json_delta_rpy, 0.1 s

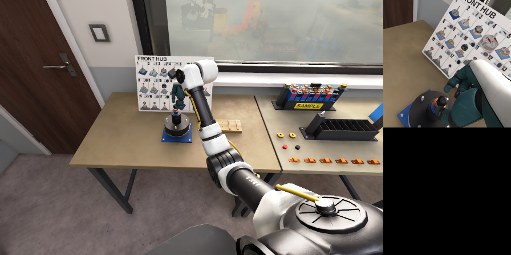R 614 -241 194, 1 32 -95, 100 -6 -1, 15, tips 15 25 124, 15 68 126, 6 43 74, -10 40 66, -21 39 60. Base. Head -27 46. Camera 70 -40 653, 61 -31 -73, -45 -89 0

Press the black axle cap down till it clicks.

{"arm": {"position": {"x": -0.4, "y": 0.0, "z": 1.7}}}
